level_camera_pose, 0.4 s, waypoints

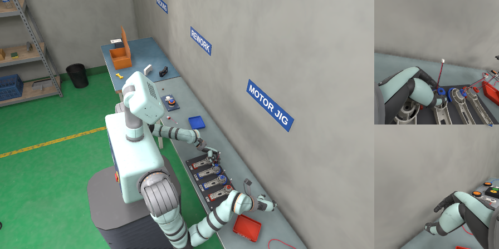R 351 920 478, 45 62 65, 82 1 -58, 18, tips 13 18 104, 13 61 105, 6 37 62. L 158 1027 736, 20 39 -90, -91 -26 -32, 8, tips 13 -25 105, 13 -52 106, 5 -37 54. Base. Camera 1080, 0 70 71, 100 0 0
R588730369545562565582501442018t500500500i500500500m500500500 L539757434520539410409474468008t500500500i500500500m500500500 B500500500

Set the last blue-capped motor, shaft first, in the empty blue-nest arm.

R588730369545562564582500442018m500501499 L539757433528558423408492461000t500491497i502509497
